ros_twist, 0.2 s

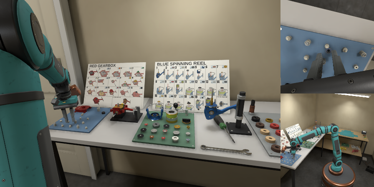R 611 403 38, 0 -1 -100, -46 89 -1, 22. Base. Camera -18 -216 430, 89 31 -33, 31 -95 -7

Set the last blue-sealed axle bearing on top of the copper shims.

twist: {linear: {x: -0.002, y: 0.001, z: -0.025}, angular: {x: 0.03, y: 0.00, z: 0.22}}
gripper: {position: 0.022}
cmd_vel: {linear: {x: 0.000, y: 0.000}, angular: {z: 0.00}}
